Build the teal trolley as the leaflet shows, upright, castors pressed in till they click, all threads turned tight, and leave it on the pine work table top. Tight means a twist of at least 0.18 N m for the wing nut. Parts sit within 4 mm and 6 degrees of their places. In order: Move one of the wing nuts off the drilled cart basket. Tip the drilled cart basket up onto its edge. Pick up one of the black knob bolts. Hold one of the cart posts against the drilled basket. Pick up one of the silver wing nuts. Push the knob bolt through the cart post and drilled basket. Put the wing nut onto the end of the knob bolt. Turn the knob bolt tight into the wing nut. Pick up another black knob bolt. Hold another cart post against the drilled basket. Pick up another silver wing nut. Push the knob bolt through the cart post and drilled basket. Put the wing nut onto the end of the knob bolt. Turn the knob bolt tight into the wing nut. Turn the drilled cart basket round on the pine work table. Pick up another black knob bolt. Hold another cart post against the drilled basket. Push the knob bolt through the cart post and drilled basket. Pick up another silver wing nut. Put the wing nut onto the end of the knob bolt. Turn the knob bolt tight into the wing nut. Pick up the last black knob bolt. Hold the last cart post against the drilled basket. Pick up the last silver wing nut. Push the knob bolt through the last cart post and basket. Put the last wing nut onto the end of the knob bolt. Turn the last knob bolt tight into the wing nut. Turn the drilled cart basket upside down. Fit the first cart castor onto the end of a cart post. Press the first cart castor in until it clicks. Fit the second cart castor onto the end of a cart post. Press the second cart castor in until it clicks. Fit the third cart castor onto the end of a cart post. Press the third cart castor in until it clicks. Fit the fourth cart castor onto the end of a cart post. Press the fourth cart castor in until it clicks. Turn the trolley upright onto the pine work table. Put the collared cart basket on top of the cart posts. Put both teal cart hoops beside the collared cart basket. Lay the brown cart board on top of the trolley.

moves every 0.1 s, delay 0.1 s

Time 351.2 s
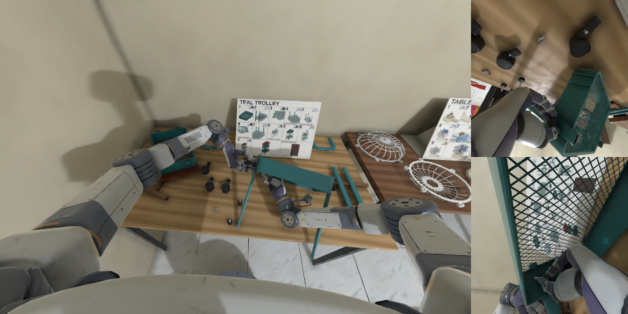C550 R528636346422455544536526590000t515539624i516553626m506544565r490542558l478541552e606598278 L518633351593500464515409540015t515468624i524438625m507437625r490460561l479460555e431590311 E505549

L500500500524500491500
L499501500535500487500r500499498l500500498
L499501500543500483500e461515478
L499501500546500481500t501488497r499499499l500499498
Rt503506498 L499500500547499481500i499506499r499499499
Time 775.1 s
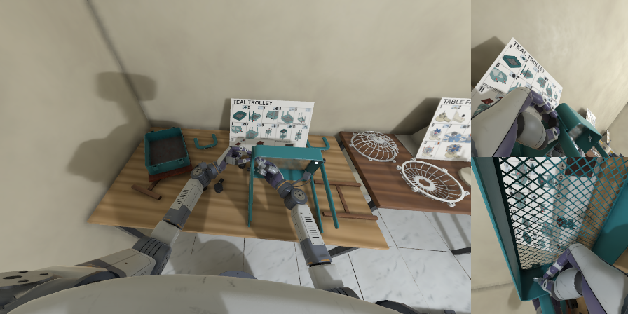C550 R524633356418455536512548587000t516539625i516553626m507545564r490542557l478541552e565636235 L513630359600500492493537407014t515469624i524440626m506440625r490457556l478458551e438632263 E505549

hold
L500500499502500500500
Lt499489497i499508497m500503499
hold
Lt499491498i499506498
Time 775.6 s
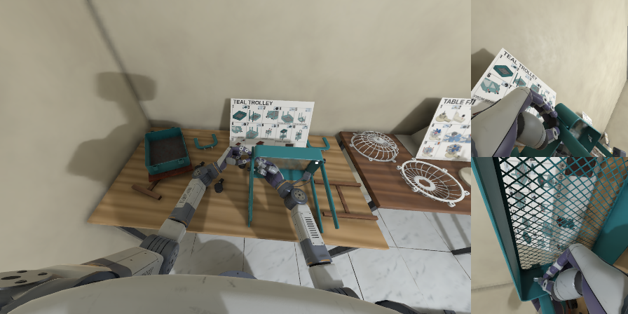C550 R524633356418455536512548587000t516539624i516553626m507545565r490542557l478541552e565637235 L513630358600500492493548413014t515469624i524440626m506440625r490457556l478458551e443632265 E505549

Lt500497499i499502499m500501499
L500500500498500500500t500501500i500499500m500499500
L500500500487500501500t500503500i500497500m500497500
L500500500475500502500t500505500i500495500m500495500e471501494
L500499500470500503500t501505500i499492500m500494500r500500503l500500502e452495503
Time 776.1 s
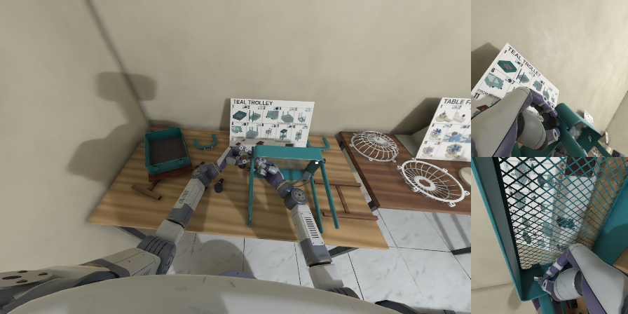C550 R524633356418455536512548587000t516539624i516552626m507545565r490542557l478541552e565636235 L513630359600499492492536407019t514472624i524438626m506438625r490457556l478458551e441632264 E505549

L501499500468500503500t501504500i499495500r500501504l500501503
L501500500467500503500r500504505l501502506e441473527
L501501499468500503500t500499500r500502505l500501504
L502503499471500503500t500498500i500500499r500500504l500500503
L502500500474500502500r500499503l500500502e462442549
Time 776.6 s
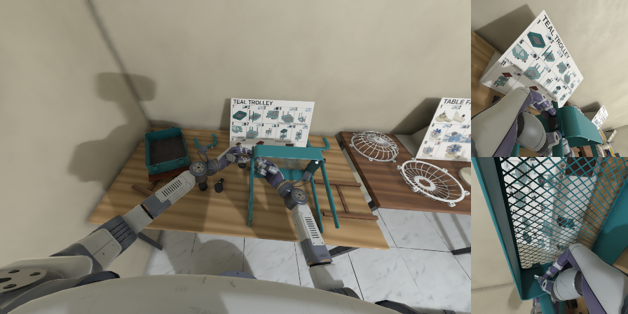C550 R524633356418455536512548587000t517539624i516552626m507545565r490542557l478541552e565636235 L513629359600500492492478403028t515475624i523433626m506433625r490460562l478460557e413621274 E505549

L501501500474501502500r500500502
L501501500472501503500i500499501r500500502
L500501500469501503500l501500501e494441539
R500500500 L499501500466501504500r500500501
L500502500462501504500l500501501
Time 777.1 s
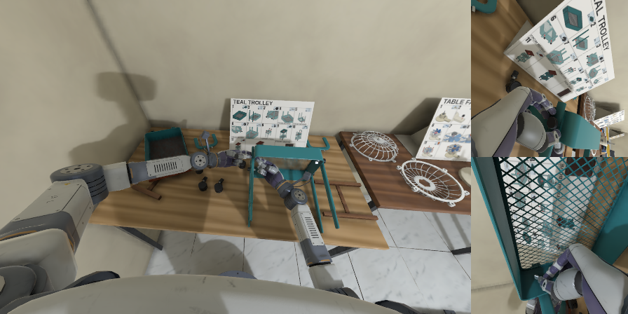C550 R524633356418455536512548587000t517539625i516552626m507545565r490542557l478541552e565637235 L513630358600499492494432427027t515474624i524432626m506433625r490459566l479460559e400589298 E505549

L500500500455500504500l500501501
L501500499449501505500
L501499500447501505500
L502499500446501504500
L502499500446501504500
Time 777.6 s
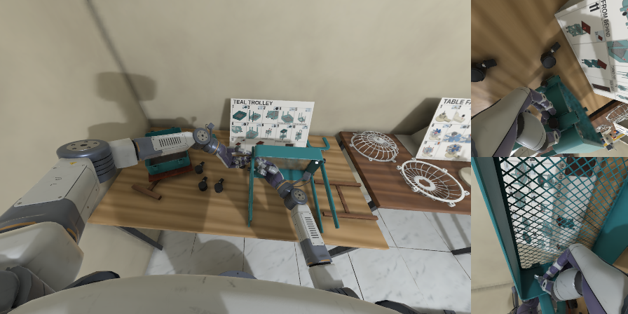C550 R524633356418455536512548587000t517539625i516552626m507545565r490542557l478541552e565637235 L513630359600500493501400508027t515474624i524432626m506433625r490459566l479461560e407578308 E505549

L502499500450501503500e545518510
L502499499458501502500e543525504
L501501498469501502500
L501500498485501501500
Rt499506498r500500501
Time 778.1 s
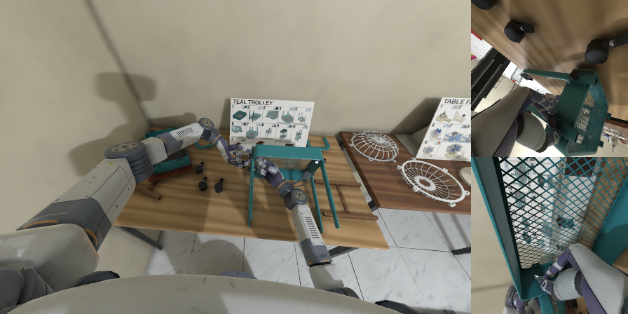C550 R524633356418455536512548587000t517539625i516552626m507545565r490542557l478541552e565637235 L513630359600501492506433574027t515474624i524432626m506433625r490459566l479461560e428584313 E505549

hold
hold
hold
Lt500495500i500506500m500504500
hold
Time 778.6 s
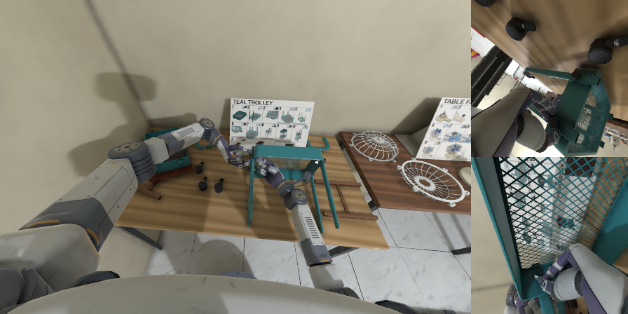C550 R524633356418455536512548587000t517538624i516552626m507545565r490542558l478541553e565637235 L513630358600500492506434575026t515474624i524433626m506433625r490459566l479461560e429584313 E505549

Lt500495500i500506500m500504500
Lt500498500i500506500m500504500
Lt500501500i500501500m500504501
Lm500504500
Lm500505500
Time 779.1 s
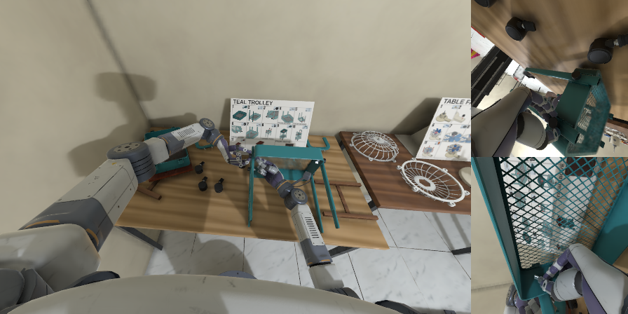C550 R524633356418455536512548587000t517538624i516552626m507545565r490542558l478541553e565637235 L513630358600500492506434575018t515472625i524439626m506440626r490459566l479461560e429584313 E505549

L500500501m500503500
Lt500493499i499505499m500502499l500500499
Lt500491498i499506498m500502498r500500497l501500497
L500500500t500491498m500503498
Lt501491497m500504498r500500497l501499497
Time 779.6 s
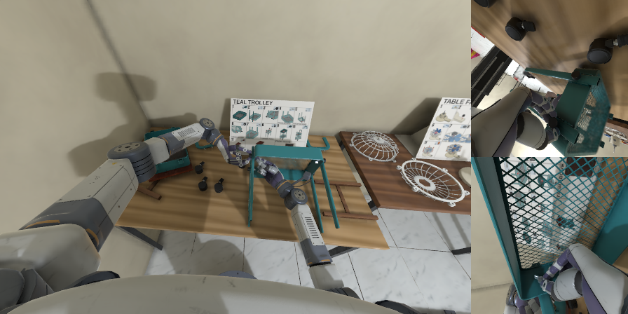C550 R524633356418455536512548587000t517538624i516552626m507545565r490542558l478541553e565637235 L513630359600500492506434575015t515470625i524440626m506441625r490459564l479461558e430584313 E505549

Lt501491498r500500497l501500497
Ll500500498
L499500500504500499500t501492498r500500497l500500498
L499500500517500498500
L499500500531499498500r500499497l500499498
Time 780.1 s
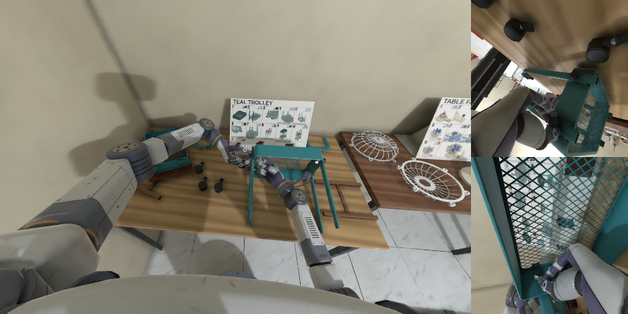C550 R524633356418455536512548587000t516538624i516552626m507545565r490542558l478541553e565636235 L513630358600500492506430571015t515470624i524439625m506441625r490460560l479461554e428584313 E505549

L499500500543499497500
Rt501507498i501491497 L499500501551500496500t500491497i499506498r500499498l500499498
Rt501508498i502490497r500500499 L499500501554500495500t500490497i499507498m500505498r499499498
Rt501509497i502488495m500500499l500500499 L499500501554500495500t500489497l500499499
Rt501510497i502486495r500501498l500501499 L499499501554499496500r500499499l500499499e475509481
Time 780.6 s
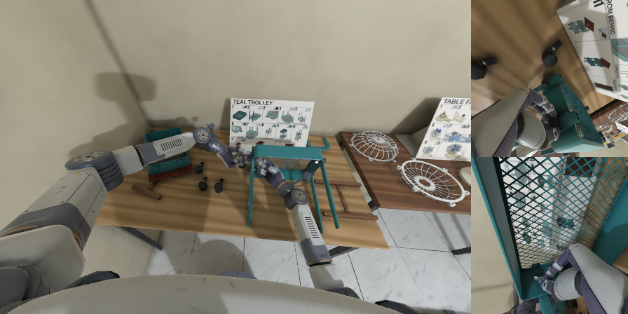C550 R524633356418455536512548587000t516539624i517553626m507545565r490542558l478541553e565636235 L513630358600500492499400492014t516470624i524439625m506442625r490458557l478459552e408585305 E505549

Rt502512496i503485494l500501499 L499499501551499496500r500499499
Rt502513495i503483493m500500499 L499499500546499496500
L500498500539500496500
Rl501500499 L501498500536500496500t499490497m500504498
Rt501509497i498485494 L501499500531500496500t499492498i499505498m500503498
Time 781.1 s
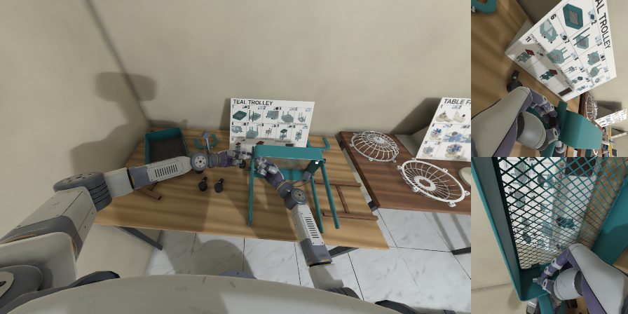C550 R524633356418455536512548587000t517540624i522552626m507545563r490543556l478542551e565636235 L513630358600500491493441419014t516470624i524439626m506441625r490457556l478458551e400595295 E505549

Rt500508497i497486494 L501499500529499497500
Rt501506498i498487495 L500499499528499497500t500490497i499506498m500504498
Rt502505499i500489496 L500499500529500497500t500489497
Rt502508498i501489496 L500499500531500497500t500488497m500505498
Rt502507498i500490496 L500499500532499497500t500489498
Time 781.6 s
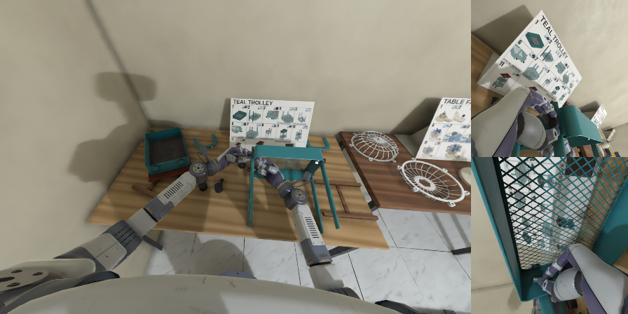C550 R524633356418455536512548587000t516539624i518552626m507545563r490543556l478542551e565636235 L513630358600500491491492401015t515470624i523440625m506441625r490457556l478458551e416624271 E505549

Rt502506498i501492497m500500501r500500501l500500501 L499499500532499497500t500491498i500505499m500504499
Ri501492497r500499501l500499501 L500499500533499497500t500492498m500503499
L500499500530499497500
Rm500500501l501499501 L500499500518500498500
hold
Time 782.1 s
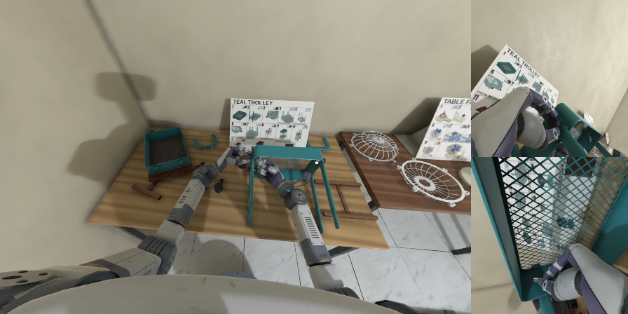C550 R524633356418455536512548587000t516539624i516553626m507545564r490542557l478541552e565636235 L513630358600499492493546411015t515470624i524440626m506441625r490457556l478458551e442632264 E505549

L500499500501500500500
hold
Lt500494499i499503499m500503499
Lt500498500i500501500m500501500
L500499500497500501500t500501500i500499500m500498500
L500500500485500502500t500503500i500496500m500496500
L500500500474500502500t500505500i500493500m500493500e468500494
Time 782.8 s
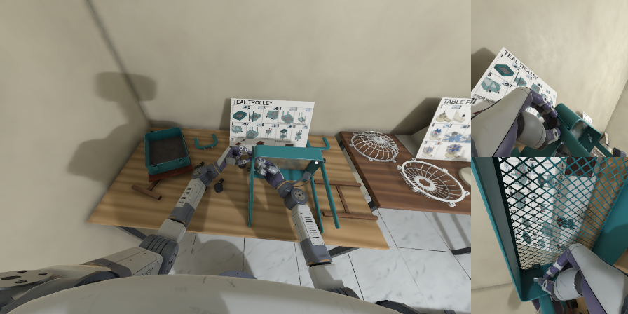C550 R524633356418455536512548587000t516539624i516553626m507545565r490542557l479541552e565636235 L513630359600500492493546412017t515472625i524439626m506441626r490457556l478458551e443632265 E505549

L500500499469499502500m500493500r500503503l500501501e450493504
L501500500467500503500t500504500r500502506l501502505
L501500500467500503500r500501505l500502504
L501500499470500502500t501501500i499500500r500500503l501502504e445459539
L501501499472500502500t500497500i499499500r500500502l501501503
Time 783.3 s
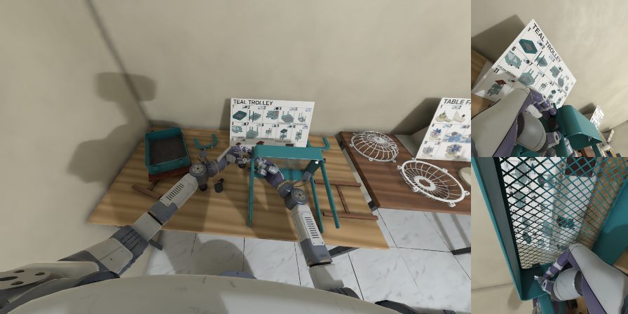C550 R524633356418455536512548587000t517539624i516552626m507545565r490542557l479541552e565637235 L513629359600500492492493401029t515477625i524433625m506433626r490460561l478460555e418625270 E505549

L502501499473501502500r500500502
L501501500474501502500r500500502e476439547
L501502499473501503500r500500502l500500502e487437545
L501501500469501504500r500500502
L500501500466501504500r500500502
